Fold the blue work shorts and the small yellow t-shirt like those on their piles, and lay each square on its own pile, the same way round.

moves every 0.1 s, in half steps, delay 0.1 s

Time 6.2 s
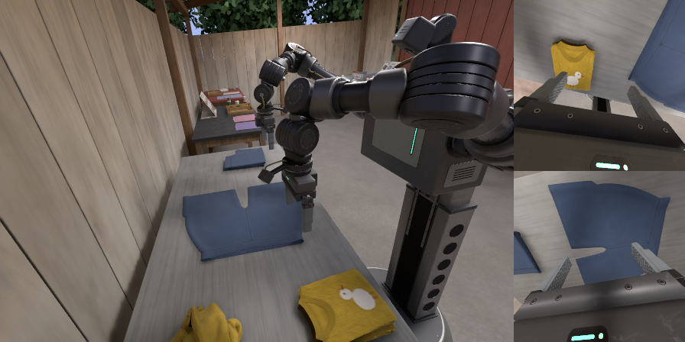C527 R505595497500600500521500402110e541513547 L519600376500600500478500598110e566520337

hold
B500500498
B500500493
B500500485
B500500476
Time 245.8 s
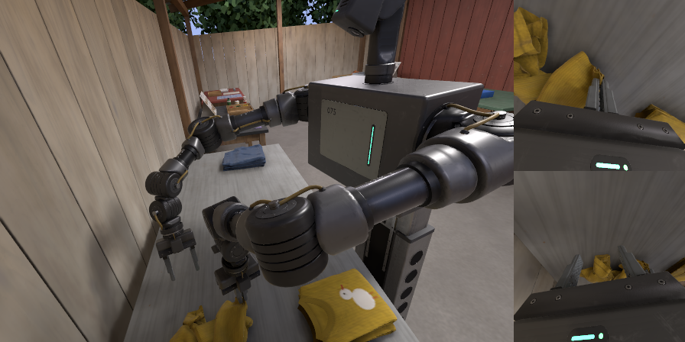C527 R431655382518591463590500544065e450565456 L477659361500600501586500550004e507563315

hold
hold
hold
L502500501
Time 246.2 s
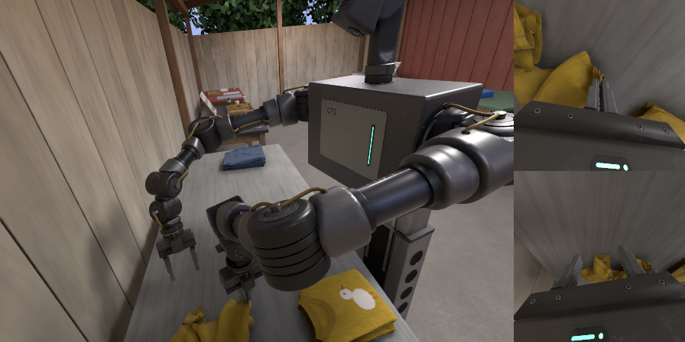C527 R431655382518591463590500544065e450565456 L479659362500600501586500550004e507563314

hold
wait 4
L500498500
hold
hold
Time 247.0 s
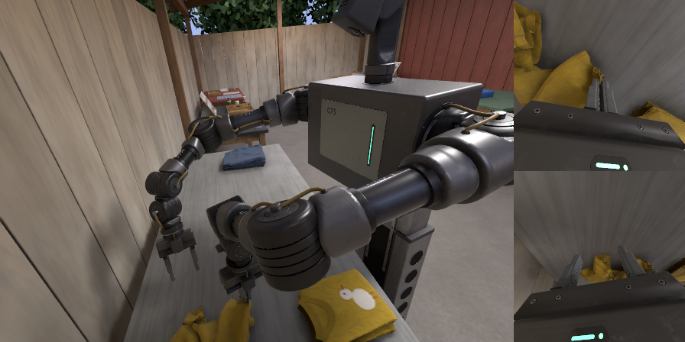C527 R431655382518591463590500544065e450565456 L480659362500600501586500550004e507563314

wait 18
R502498507498500499500 L498494499501500503500
R502496513496500499500 L496486501e499484496
R502492526497500497500 L493476502503502505500
R504488539497500497500 L492466504503502505500
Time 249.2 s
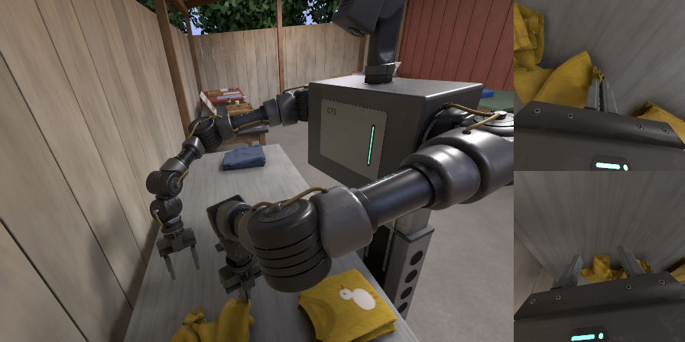C527 R431654383518591462590501544065e449565458 L479658361499600501586500551004e507561314

R507486552496500499500 L491454501503500505500
R507484559494500498503 L489446501503500503500
R507480569495500496500 L487440502505502504500
R508480574495500496500 L486434504505502504500
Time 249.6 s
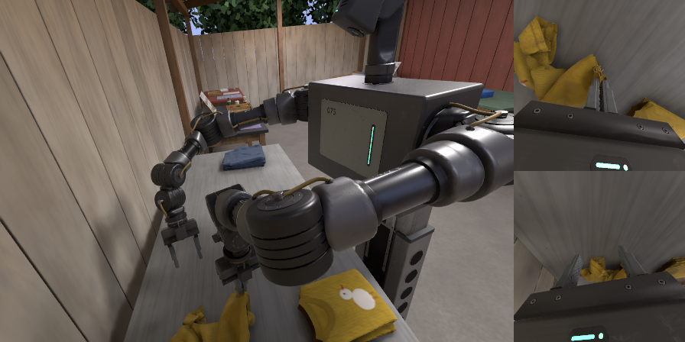C527 R432652393519589459590501544065e449564470 L477649362496600503587502550004e507555311

R509478578 L487432502503502505500
R508478582497500497500 L487430502503502505500e503446490
R507476584495498496500 L488428505503500503500e503440497
R508478582 L490428505503500503500e505432497
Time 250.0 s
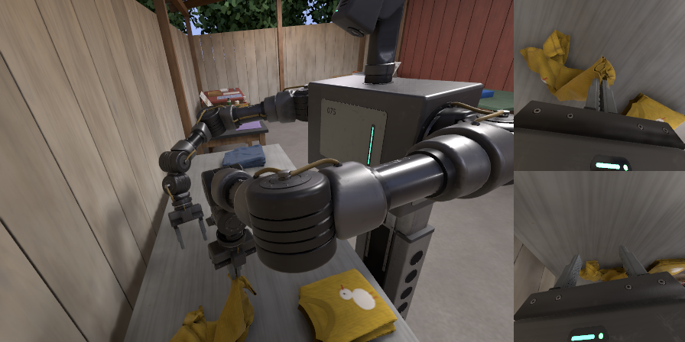C527 R434647410521588457590500544068e452561488 L474634363492599506587504548004e508546308

R508480580496500499500 L492432506505502504500e509434497
R509480576495500496500e527482567 L494436505505502506500e511450493
R509480570495500496500 L496438505e511458493
R505480563 L498436508503500503500
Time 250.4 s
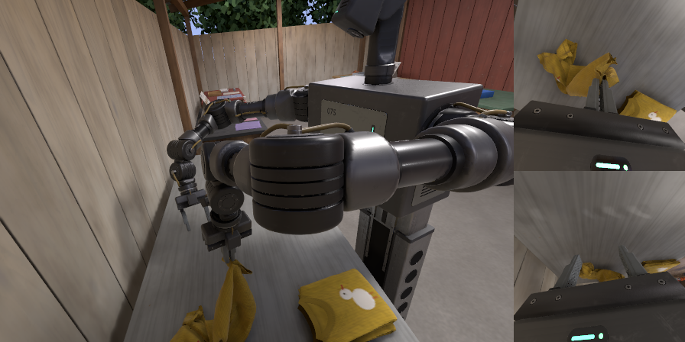C527 R436643427523586454590500544068e457558503 L472620364489599509588505548004e510533307

R506488554497500497500 L499438510503500503500
R505488544495500496503 L498432512503502505500
R503490530 L500430515505502506500
R502494520496500499500 L499432516e515444505
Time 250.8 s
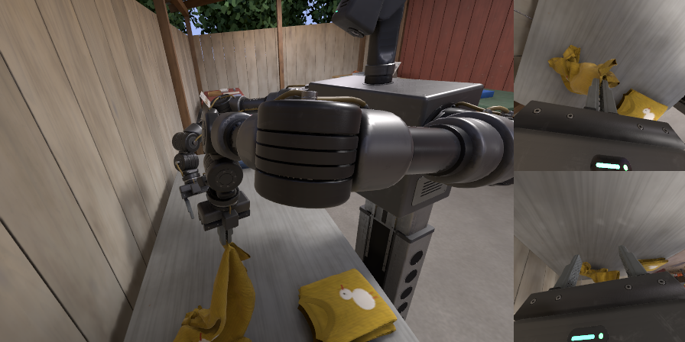C527 R437639439524584451590500544068e462555513 L472606366486598511588507548004e512524307

R501496509 L499434516503500503500e517436512
L498434518503502505500e518442510
L500440519505502506500e515458507
L498444520
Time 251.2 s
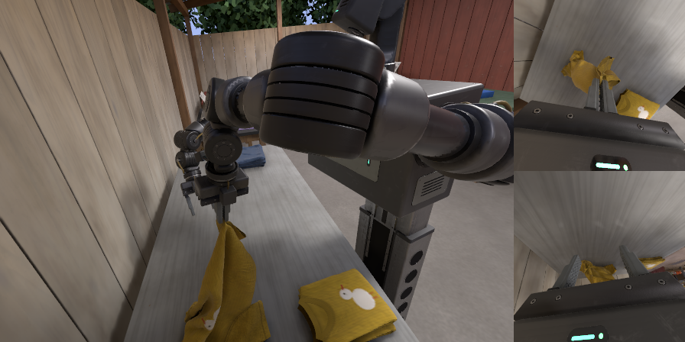C527 R437639442525583449590500544071e463555515 L472592369483598514588508547004e515512309

L496454520505500504500
L495462522505502506500
L496468526503502505500
L495472530503502505500
